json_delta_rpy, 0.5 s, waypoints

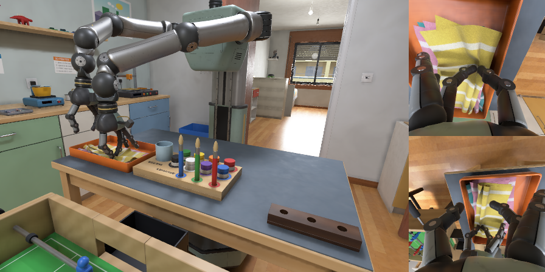R 660 -162 106, 12 2 -99, -98 -16 -12, 48, tips 0 -34 145, 23 101 131, 0 32 147, -23 98 133. L 643 -12 35, -3 0 -100, 99 17 -3, 0, tips 0 9 146, 23 -89 140, 0 -7 148, -23 -82 143. Base. Camera 1026 658 318, -77 -56 -29, -59 80 2

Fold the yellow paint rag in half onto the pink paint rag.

{"right": {"position": {"x": 0.0, "y": 0.0, "z": 0.1}, "thumb": {"thumb_x": 0.0, "thumb_y": 0.2, "thumb_z": 0.0}, "index": {"index_x": 0.0, "index_y": 2.1, "index_z": -2.1}, "middle": {"middle_x": 0.0, "middle_y": -0.6, "middle_z": -0.1}, "ring": {"ring_x": 0.0, "ring_y": 4.0, "ring_z": -3.9}}, "left": {"position": {"x": 0.1, "y": 0.1, "z": 0.0}, "grip": 0.20, "thumb": {"thumb_x": 0.0, "thumb_y": 12.6, "thumb_z": -0.4}, "index": {"index_x": 0.0, "index_y": -14.4, "index_z": -11.6}, "middle": {"middle_x": 0.0, "middle_y": -12.9, "middle_z": -1.3}, "ring": {"ring_x": 0.0, "ring_y": -21.0, "ring_z": -14.0}}, "base": {"forward": 0.0, "left": 0.2, "turn_left": 0.0}}
